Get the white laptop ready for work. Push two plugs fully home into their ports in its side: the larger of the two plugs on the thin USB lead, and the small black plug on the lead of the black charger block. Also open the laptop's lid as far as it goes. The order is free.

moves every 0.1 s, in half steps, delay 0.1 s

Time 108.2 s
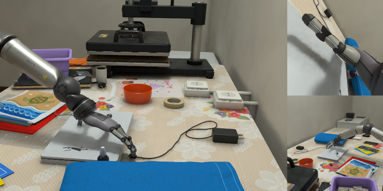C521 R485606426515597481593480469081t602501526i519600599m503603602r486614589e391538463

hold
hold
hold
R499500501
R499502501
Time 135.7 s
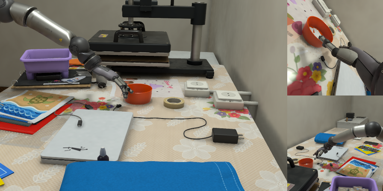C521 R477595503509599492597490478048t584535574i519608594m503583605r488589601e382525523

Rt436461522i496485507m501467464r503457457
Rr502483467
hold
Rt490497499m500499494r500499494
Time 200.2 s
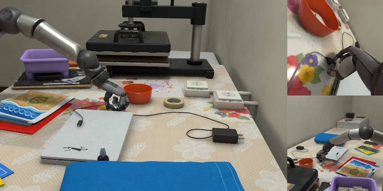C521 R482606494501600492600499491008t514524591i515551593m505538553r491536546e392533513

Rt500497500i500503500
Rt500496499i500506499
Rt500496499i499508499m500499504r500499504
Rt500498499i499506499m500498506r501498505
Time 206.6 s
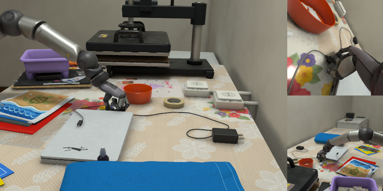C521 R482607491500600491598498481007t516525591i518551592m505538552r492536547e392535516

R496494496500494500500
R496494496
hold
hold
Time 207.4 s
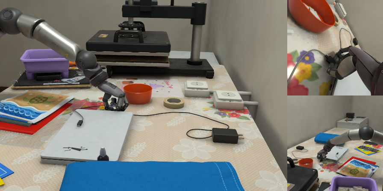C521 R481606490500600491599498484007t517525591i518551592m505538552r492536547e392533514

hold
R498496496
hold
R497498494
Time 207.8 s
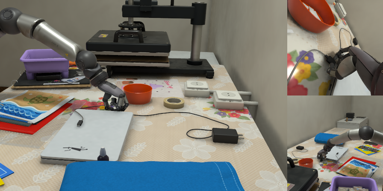C521 R481606490500600491599498484007t517525591i518551592m505538552r492536547e392533514

hold
hold
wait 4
R497496497
hold
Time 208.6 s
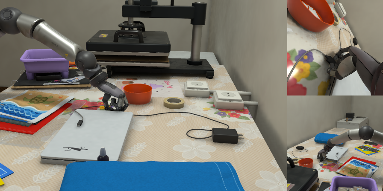C521 R481606489500600491599498484007t517525591i518551592m505538552r492536547e392533513

R498498496
R498498496
hold
hold
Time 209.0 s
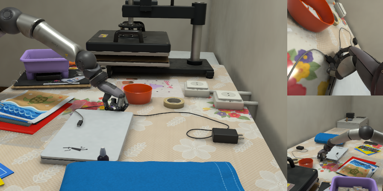C521 R481606489500600491599498484007t517525591i518551592m505538552r492536547e392533513

hold
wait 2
R497498497
R497498500
R497498503
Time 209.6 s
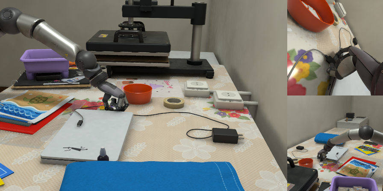C521 R481606489500600491599498484007t517525591i518551592m505538552r492536547e392533513

R499498504
hold
hold
hold
hold
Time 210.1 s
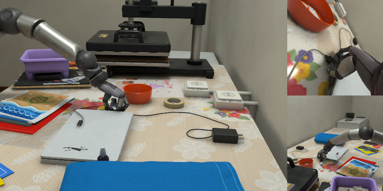C521 R481606490500600491599498483007t517525591i518551592m505538552r492536547e392533513

hold
Rt502515492i500487493
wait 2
R499498501501498501500
R499498501503496503500
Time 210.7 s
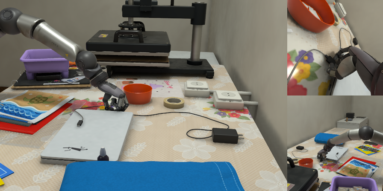C521 R481606490500600491599498484007t517525591i517551592m505538552r492536547e392533514

R499498501504494504500
R499498501504494504500
hold
hold
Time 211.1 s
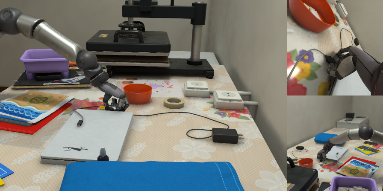C521 R481606490498600493599501486007t517525591i517551592m505538552r492536547e392533512

R497498500501498501500
hold
hold
hold
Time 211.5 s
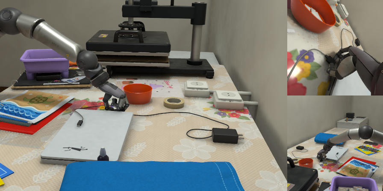C521 R481606490497600494599502487007t517525591i517551592m505538552r492536547e393533511

R499496499
hold
R497496497
R497496497
R497496497
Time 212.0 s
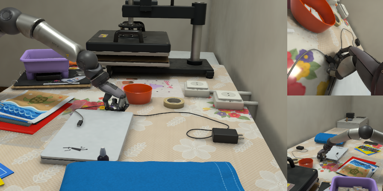C521 R481606490497600494599502487007t517525591i517551592m505538552r492536547e393533510

R498496496
hold
R498498496
hold
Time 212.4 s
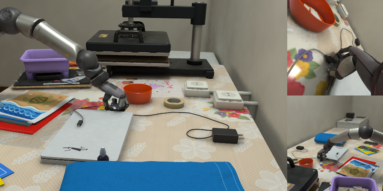C521 R481606489497600494599502487007t517525591i517551592m505538552r492536547e393533510

R497498497
hold
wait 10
R497500497
hold
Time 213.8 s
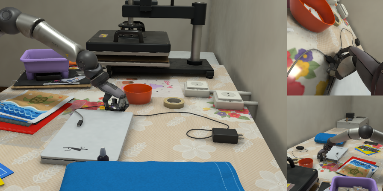C521 R481606489497600494599502488007t517525591i517551592m505538552r492536547e393533510

hold
hold
hold
hold
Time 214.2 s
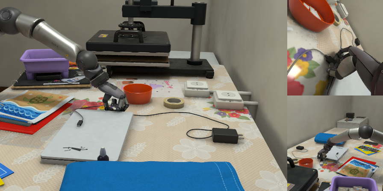C521 R481606489497600494599502487007t517525591i517551592m505538552r492536547e393533510

R499498499
hold
R498498496
hold
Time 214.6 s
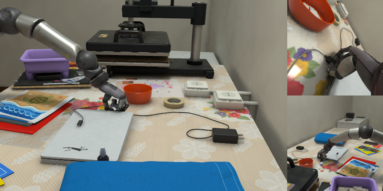C521 R481606489497600494599502487007t518525591i517551592m505538552r492536547e393533510

R497498494
R497498494
hold
hold
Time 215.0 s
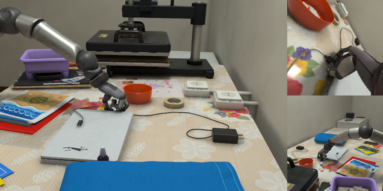C521 R481606488497600494599502487007t518525591i517551592m505538552r492536547e393532509

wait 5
R497498497
hold
hold
hold
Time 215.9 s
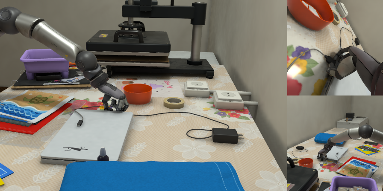C521 R481606488497600494599502487007t518525591i517551592m505538552r492536547e393532509

hold
R499498499
hold
R498496496
hold
R497496494
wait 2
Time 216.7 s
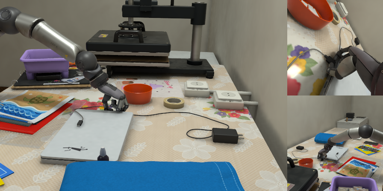C521 R481606487497600494599502487007t518525591i517551592m505538552r492536547e393532508

hold
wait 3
R497498497
hold
R498496496
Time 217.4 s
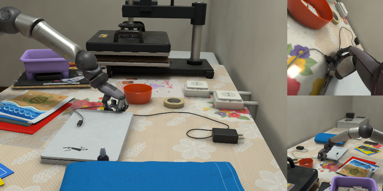C521 R481606487497600494599502487007t518525591i517551592m505538552r492536547e393532508

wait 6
Rt500508496i499493496
R497498497t499500500i500499500
Rt500498500i500502500
R496496499t500497500i501503500
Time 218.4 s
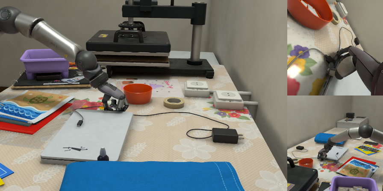C521 R481606487497600494599502488008t518524591i517551592m505538552r492536547e393532508

R497486506t500496500i501505500
R496468510t499496500i500507500m500499502r500499502
R483446509t498498500i498505500m500498506r500499504
R468430505t497499500m500499507r500498505
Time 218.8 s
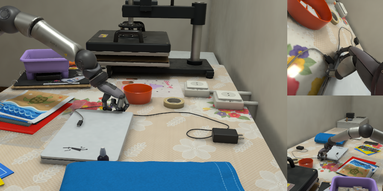C521 R481604487497600494599502487014t518520591i518556592m505538553r492536547e392531508

R456426500i498501500m500499506r500499505e459442517
R455432498t498500500i498500500m500500504r500499504
R467454497m500500503r500500503
R482474499
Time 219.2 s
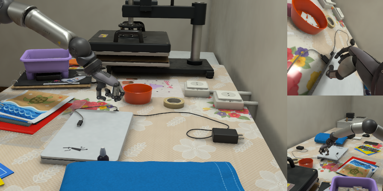C521 R476594487498600494599502488015t515520591i515559592m505536560r492534554e387523511

hold
hold
hold
hold
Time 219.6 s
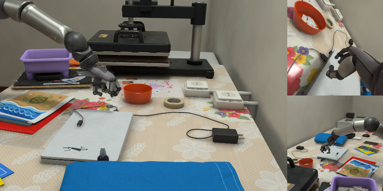C521 R474591487497600494599502487015t514520591i514559592m505536562r492534555e385520511

R497498500
R491500489
R479502469501498499500
R466504443501498496500
R454508421503496494500
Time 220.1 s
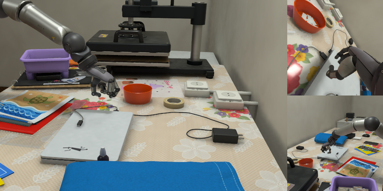C521 R472591485498600494599501488015t514520591i514559592m505536562r492534555e385519510

R445510407503496494500
R441514403503494494500
R439516401501494496500
R442518404501494496500
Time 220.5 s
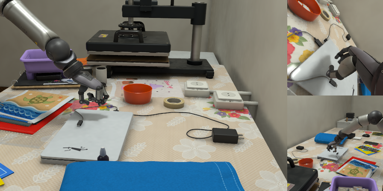C521 R464593470501600496599498490015t514520591i514559592m505536562r492534555e381512496

R453526422
R468538450500496497500
R482542475
R491538492
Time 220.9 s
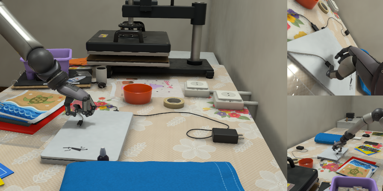C521 R457598458503600496600496493015t514520591i514559592m505536562r492534555e376509478

R496526499500500500500
hold
hold
hold
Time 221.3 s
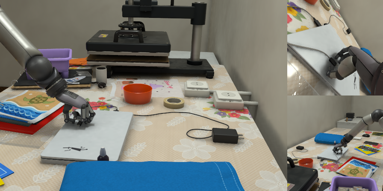C521 R457602457503600496600496493015t514520591i514559592m505536562r492534555e377511473

hold
hold
hold
R500498503
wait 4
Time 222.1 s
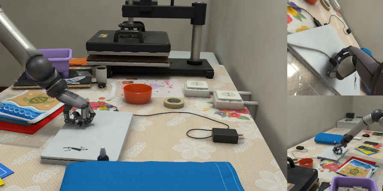C521 R457602458503600496600496493015t514520591i514559592m505536562r492534555e377511473

Rt500505500i500494500
hold
Ri501494500
Rt500502500i501494500
Ri501494500
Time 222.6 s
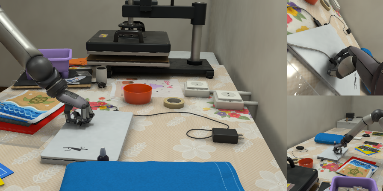C521 R457602458503600496600496493007t514525591i515552592m505536562r492534555e377511473

Rt500502500i500494500
Rt500503499i500494499
Rt500500499i500499499
Rt501501499i501497498
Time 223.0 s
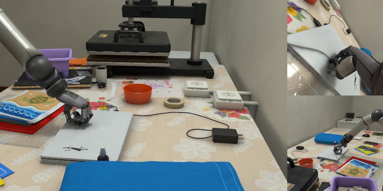C521 R457602458503600496600496493003t514526591i515547593m506536562r492534555e377511473

Rt501504498i501495497m500500498r500500498
Rt501506497i501494496m500500497
Rr500500497
Rt500507498i501493497m500500497
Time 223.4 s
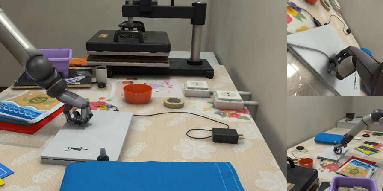C521 R457602458503600496600496493003t515526590i516546592m506536560r492534553e377511473

Rr500500498
Rm500500497r500500498
Rt501507497r500500498
hold
Rm500500498r500500498
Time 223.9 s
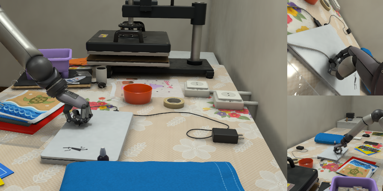C521 R457602458503600496600496493003t514526591i515546592m506536556r492534550e377511473

hold
R497492506
R495478514500504500500m500501498r500501499
R488472539500510500500
R476478571500518500500
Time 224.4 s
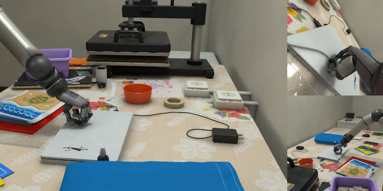C521 R457601459503600496600496492003t515526591i515546592m506537554r492535548e376509476

R467488601500526500500
R462496618500532500500t500507497r500501499
R465500618500536500500
R476506607499538501500
